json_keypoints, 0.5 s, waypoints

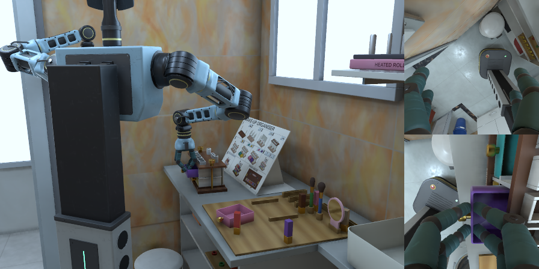R 398 -99 99, 1 -3 -100, 56 -83 3, 0, tips 18 -7 131, 19 9 131, -19 8 132, -19 -8 131. L 353 336 450, 0 0 -100, 0 -100 0, 112, tips 19 66 131, 19 -66 131, -19 -66 131, -19 66 131. Base. Camera -952 -696 568, 91 35 -21, 36 -93 -1
{"right": {"points": [396.6, -95.2, 219.2, 392.2, -90.4, 99.0, 403.4, -107.0, 99.6], "thumb": [18.3, -7.2, 130.6], "index": [18.6, 8.7, 131.1], "middle": [-18.6, 8.3, 131.6], "ring": [-18.6, -7.7, 131.1]}, "left": {"points": [353.4, 336.2, 570.5, 353.1, 270.3, 450.5, 353.2, 402.0, 450.4], "thumb": [18.6, 66.1, 131.0], "index": [18.6, -66.1, 131.0], "middle": [-18.6, -66.1, 131.0], "ring": [-18.6, 66.1, 131.0]}, "base": [0.0, 0.0, 0.000]}

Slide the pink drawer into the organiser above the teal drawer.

{"right": {"points": [393.2, -91.3, 218.7, 390.2, -87.7, 98.1, 405.2, -110.0, 100.0], "thumb": [18.3, -11.5, 130.5], "index": [18.6, 11.7, 131.0], "middle": [-18.6, 11.6, 131.5], "ring": [-18.6, -11.5, 131.0]}, "left": {"points": [353.3, 336.2, 570.4, 353.1, 270.4, 450.4, 353.2, 402.1, 450.5]}}
